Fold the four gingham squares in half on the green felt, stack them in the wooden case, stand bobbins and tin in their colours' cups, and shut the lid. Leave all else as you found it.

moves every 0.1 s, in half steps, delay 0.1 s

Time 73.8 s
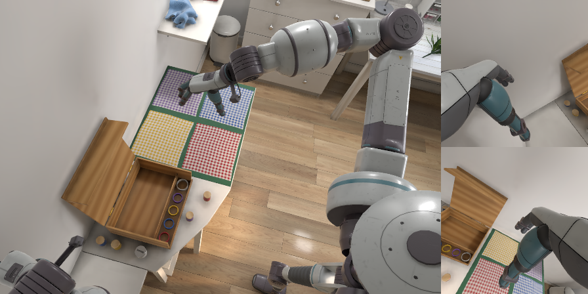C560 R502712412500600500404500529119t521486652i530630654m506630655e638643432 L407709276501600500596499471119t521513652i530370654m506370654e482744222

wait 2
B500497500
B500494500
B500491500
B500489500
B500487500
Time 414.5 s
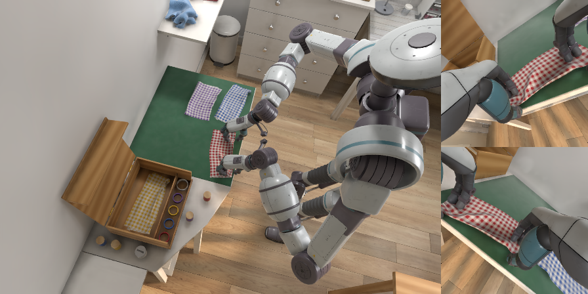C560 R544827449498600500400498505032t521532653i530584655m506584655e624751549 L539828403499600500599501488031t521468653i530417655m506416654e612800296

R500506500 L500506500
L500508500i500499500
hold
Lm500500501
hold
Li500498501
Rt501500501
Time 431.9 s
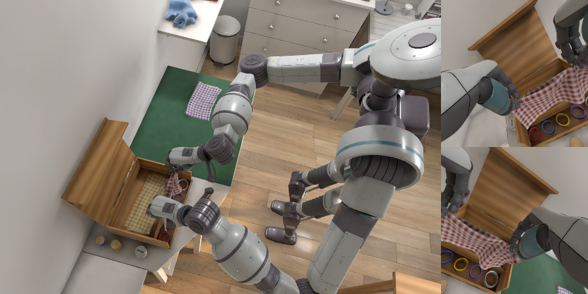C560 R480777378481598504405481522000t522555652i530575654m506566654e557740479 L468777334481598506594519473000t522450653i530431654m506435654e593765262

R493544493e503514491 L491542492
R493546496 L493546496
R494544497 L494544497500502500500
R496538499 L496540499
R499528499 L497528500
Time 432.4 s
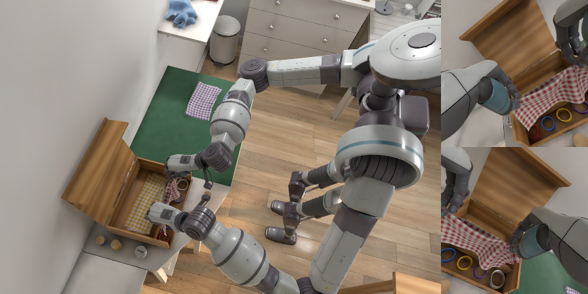C560 R478788377481598504405480522000t522555652i530575654m506566654e558744478 L466788332482598506594519472000t522450653i530431654m506435654e595769264

R499518501 L500520500
R500510503 L500508500
L500504500
hold
hold
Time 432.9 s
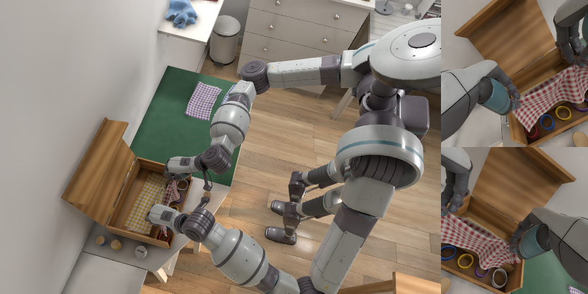C560 R478790377481598504405480522000t522555652i530575654m506566654e559746478 L466791332481598506594519472000t522450653i530431654m506435654e596770264

hold
hold
hold
R501502499 L501502499
R503506497 L501506499
R506512497 L504512499
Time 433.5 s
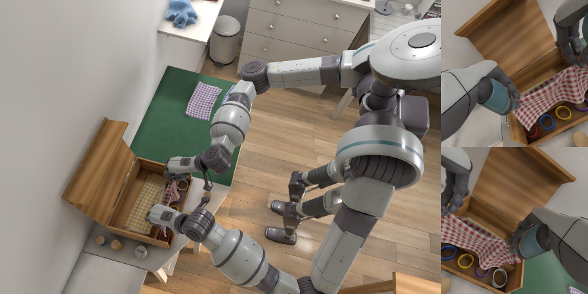C560 R478791377481598504405480522000t522555652i530575654m506566654e559746477 L467791332481598506594519472000t522450653i530431654m506435654e596770264

R507516498501500499500 L504518499
R507522498e501504499 L506522497
R504524499e501504499 L503524497
R501520499 L500520500
R497514500 L496514501
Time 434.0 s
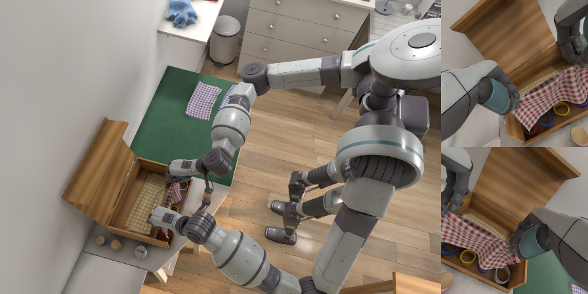C560 R479796377481598505404481522000t522555652i530575654m506566654e559748477 L467796332482598506594519472000t522450653i530431654m506435654e599771265

R492510503 L489508503
R483508506 L483508503
R476508508 L475506506
R469506509 L470506508
R466504509 L466504509500500503500
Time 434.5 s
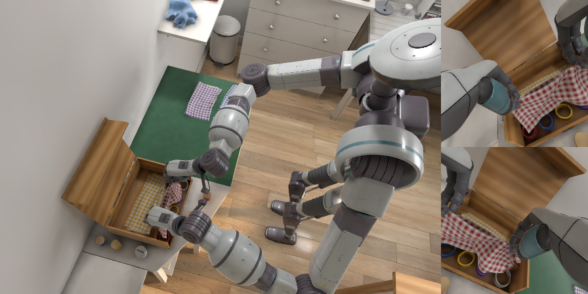C560 R475798378481598505404481522000t522555652i530575654m506566654e559748476 L463798333482598506594519472000t522450653i530431654m506435654e595772267

R465504511e494488497 L465506511
R466504509 L465504511
R468506511 L466504509
R469508509 L470508508
R472508509500500503500 L472508509
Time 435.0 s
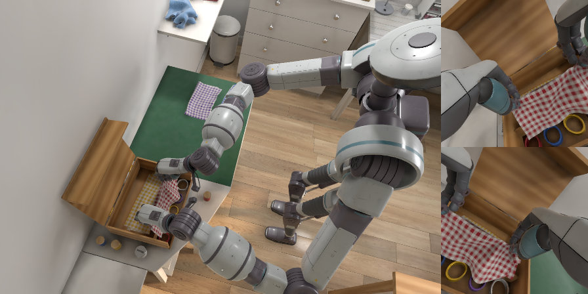C560 R466800381482598505404481522000t522555652i530575654m506566654e558746475 L454800335481598506594520472000t522450653i530431654m506435654e588774272

R475508506 L473508508
R477512506 L476510508
R477514506 L477512506
R476514508501500501500e497496494 L477514506500500503500
R476514508e497496494 L476514505
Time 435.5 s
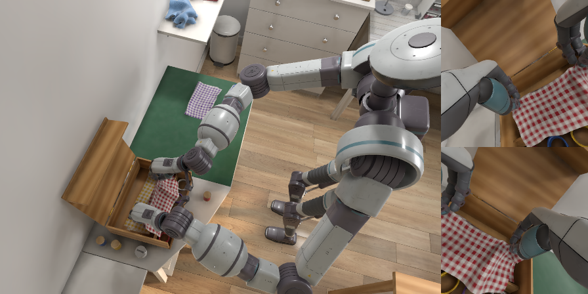C560 R460802382481598505405480522000t522555652i530575654m506566654e558746473 L448802337480598506594520472000t522450653i530431654m506435654e583775276

R477514506500500503500e497498494 L477514506
R480516506 L479514507501500501500
R479514507 L480516506
R480514506500500503500 L480514506500498503500
R482516505 L482514505500498503500
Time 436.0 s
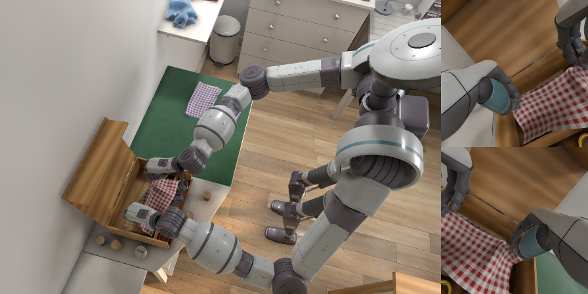C560 R454806384479598505405478522000t522555652i530575654m506566654e558747471 L442806338479598506594522472000t522450653i530431654m506435654e580777280

R483518503500500503500 L483518506501500504500
R482518505500500503500 L482518505
R483518506501500504500 L483518506500500503500
R483520506 L485518505500500503500
R483518506500500503500 L485520505500500503500
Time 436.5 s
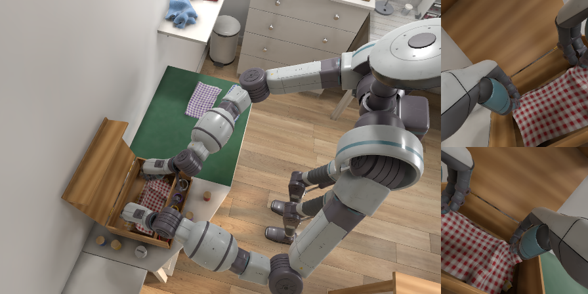C560 R450811385477597506405476522000t522555652i530575654m506566654e558748468 L438811340477597507593524473000t522450653i530431654m506435654e578779284

R485520505500500503500 L483520503501500504500
R486518503501500504500 L485520505
R487520504e500502492 L486520503501500504500
R486520503500500503500e500500492 L486518503
R486520506500500506500 L486518503500500503500
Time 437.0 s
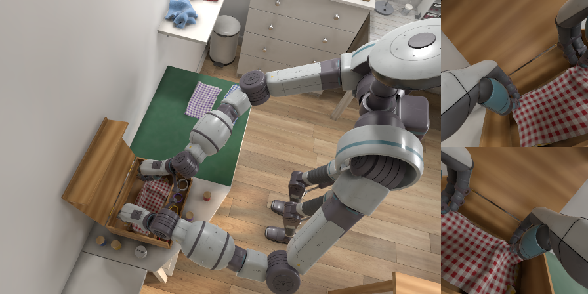C560 R446816386475597507406474522000t522555652i530575654m506566654e558749466 L434816341474596508592527473000t522450653i530431654m506435654e577780287

R486520503 L486518503500500503500
R487518504 L487518504501500504500
R489514503500500503500 L489514503
R493512502 L492512503
R496510501 L494508500
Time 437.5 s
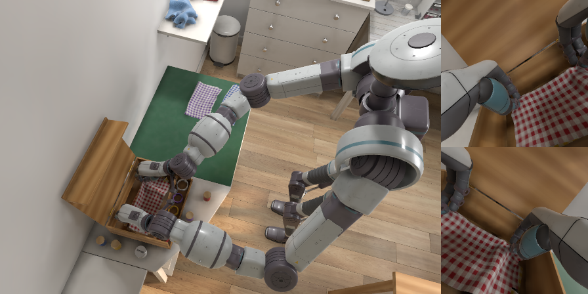C560 R443820387472596507407471522000t522555652i530575654m506566654e559751463 L431820342472596508592529473000t522450653i530431654m506435654e576782290

R496506501501500501500 L497506500500500503500
hold
L500502500
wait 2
R500502500 L500502500
R499504501 L499504501
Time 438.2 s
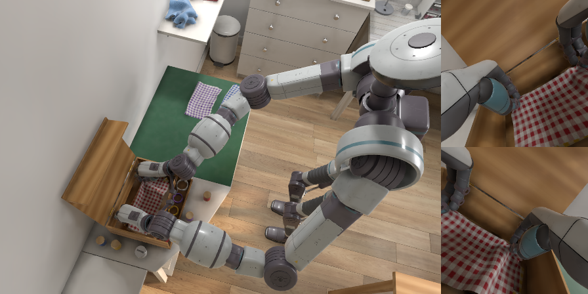C560 R442821387471596507407470522000t522555652i530575654m506566654e559751463 L430821342471595508591530473000t522450653i530431654m506435654e576782290

R499504501 L499506501500500497500
R497504503 L497504503
R497504503497500500500 L497504500
R499506504 L499504501
hold
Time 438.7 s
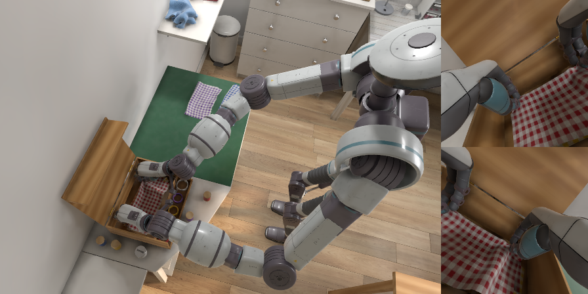C560 R442822388471596506407471522000t522555652i530575654m506566654e559752463 L430822342472596508592529473000t522450653i530431654m506435654e575782291

hold
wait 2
Rt500503498i500498499m500498499 Lt499500500m500501500
Rt499495500i499500500m500504500 Lt500505500i500496500m500495500
Rt499486501i500502501m500510500 Lt499511500i500492500m500488500
Rt499483501i500503501m500512500 Lt500512500i500491500m500487500
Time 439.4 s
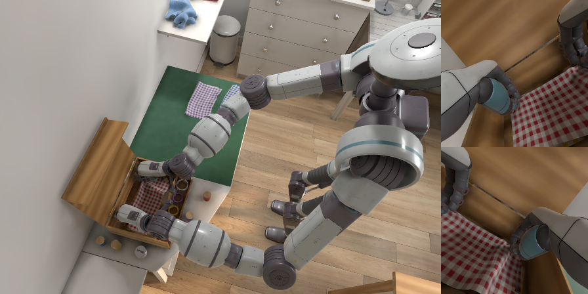C560 R442822388471596506407471522000t522554652i530575654m506567654e559752463 L430822342472596508592529473000t522452653i530430654m506433654e575782291

hold
Ri500502500 Lt500504501m500493501
Ri500501500m500503501 Lm500494501
hold
Rm500502501
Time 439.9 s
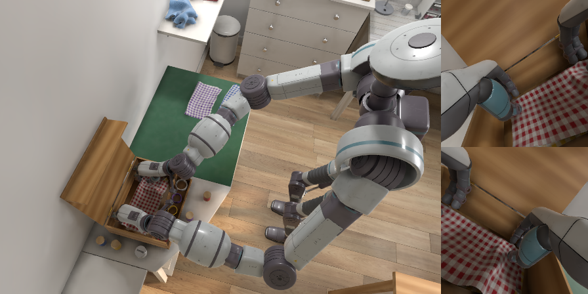C560 R442822388471596506407471522020t521538653i530578655m506578654e559752463 L430822342472596508592529473020t521463653i530422654m506421654e575782291

hold
hold
Rm500499500
Lm499500500
Lm500501500
hold
Lm500502500
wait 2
R500494500 L500494500
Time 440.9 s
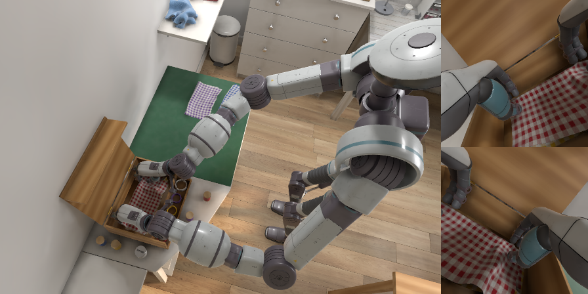C560 R442822388471596506407471522020t521538653i530578655m506578655e559752463 L430822342472596508592529473020t521462654i530422654m505421655e575782291

R501488499 L501488501
R501476499501498499500 L501478501499500499500
R503470497e492480511 L506470503
R506460497500498497500 L507460501500502497500
R508458497500498494500 L511458503500502494500
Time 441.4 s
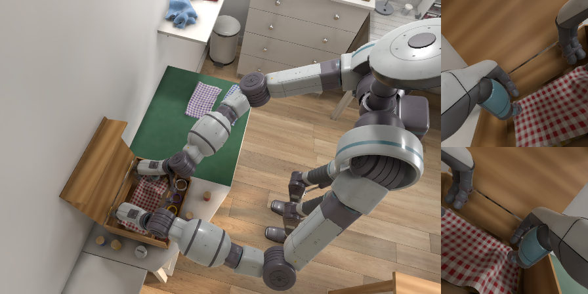C560 R442816387472596506406471521020t521538653i530578655m506578655e558749465 L431816343473596508592528472020t521462654i530422654m505421655e575780290

R513456498498500490500 L514456503497500492500
R516454498497500489500 L517456502496500490500
R521456498497500489500 L520456500497500489500
R524460501497500489500e493478521 L524460498497500489500
R525464500498500487500 L527466498496500487500
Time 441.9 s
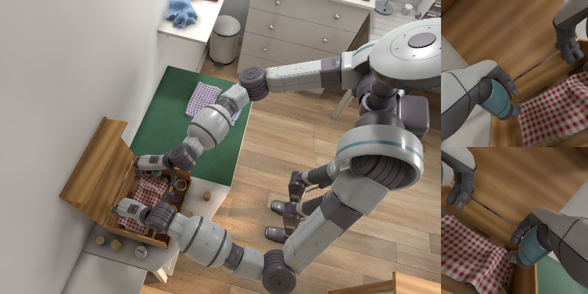C560 R447805387480598504404480521020t521538653i530578655m506578655e556744470 L436805343481598506594520472020t521462654i530422654m505421655e573776286

R527466501497500486500 L528468497496500487500
R531470497497500486500 L530470498497500486500
R530474498497500486500 L531474499497502486500
R531478497497500486500 L531476499495502485500
R531480499497500486500 L531482497497500486500
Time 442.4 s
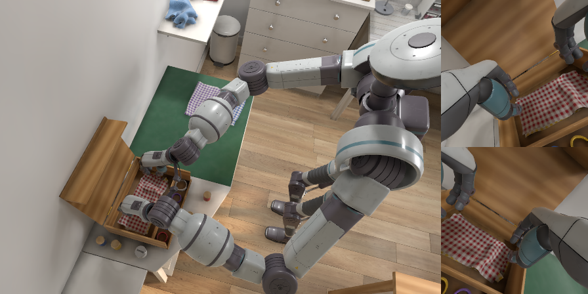C560 R455798387492600502403492521020t521538653i530578655m506578655e556742474 L444798342492600502595508471020t521462654i530422654m505421655e571772282

R530484498498500487500 L528486497497500489500
R524488498498500490500 L525490497497500492500
R517494497498500493500e499492504 L518492498497500492500
R510496498 L511496500
R504498499500500497500 L506498500
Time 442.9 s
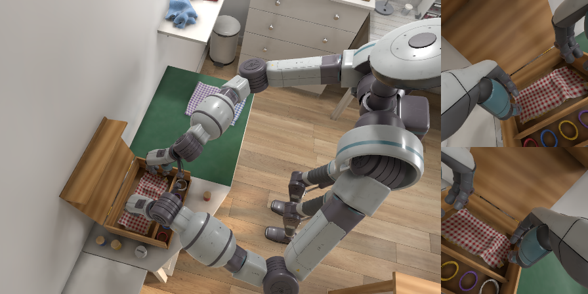C560 R461795386499600500402499522020t521538653i530578655m506578655e556740476 L450795342500600500596500471020t521462654i530422654m505421655e571769280

hold
L500500500
R500498500
Rt500498500i500502500m500502499
R500500500500496500500t500494500i500506500m500506499
R499500499500492500500m500506500
